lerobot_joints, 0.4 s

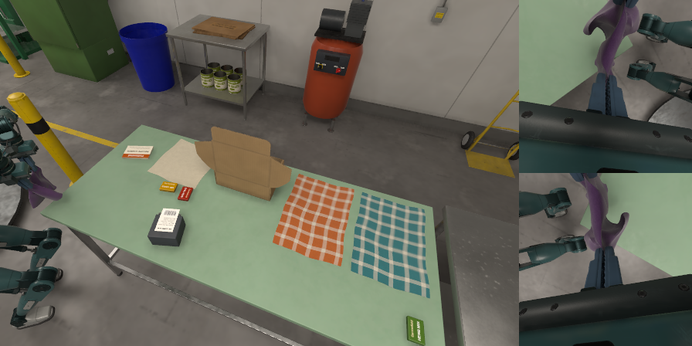R joints 120 26 -90 89 -58 94 156, 433 -50 1036, 0 18 -98, 100 1 0, 2. L joints 112 25 -79 89 114 -101 -20, 432 51 1037, 1 -17 -99, -100 0 -1, 3. Torso joints 246. Base. Camera 1060 -994 1857, 25 63 -74, 94 -35 2
{"right_j1.pos": 120.1, "right_j2.pos": 25.6, "right_j3.pos": -90.3, "right_j4.pos": 88.6, "right_j5.pos": -58.5, "right_j6.pos": 93.6, "right_j7.pos": 156.3, "right_grip.pos": 2, "left_j1.pos": 112.0, "left_j2.pos": 24.9, "left_j3.pos": -78.8, "left_j4.pos": 89.0, "left_j5.pos": 113.9, "left_j6.pos": -100.8, "left_j7.pos": -19.6, "left_grip.pos": 3, "t1.pos": 245.6, "forward.pos": 0.0, "left.pos": 0.0, "turn_left.pos": 0.0}

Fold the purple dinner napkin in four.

{"right_j1.pos": 120.1, "right_j2.pos": 25.6, "right_j3.pos": -90.3, "right_j4.pos": 88.5, "right_j5.pos": -58.5, "right_j6.pos": 93.7, "right_j7.pos": 156.3, "right_grip.pos": 4, "left_j1.pos": 112.0, "left_j2.pos": 24.9, "left_j3.pos": -78.8, "left_j4.pos": 89.1, "left_j5.pos": 113.9, "left_j6.pos": -100.7, "left_j7.pos": -19.6, "left_grip.pos": 5, "t1.pos": 245.6, "forward.pos": 4.1, "left.pos": 68.2, "turn_left.pos": -11.1}
